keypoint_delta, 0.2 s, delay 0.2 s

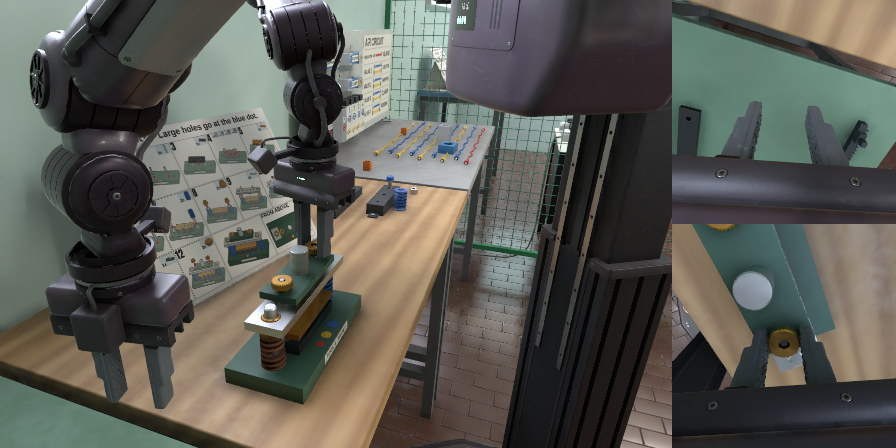R -31 294 621, -1 100 0, -79 -1 62, 27. L -190 326 360, 0 100 0, 99 0 -17, 38. Base. Camera 427, 0 39 92, 100 0 0

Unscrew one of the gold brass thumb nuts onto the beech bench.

R500500500497499515503499483 L500500500 B500500500
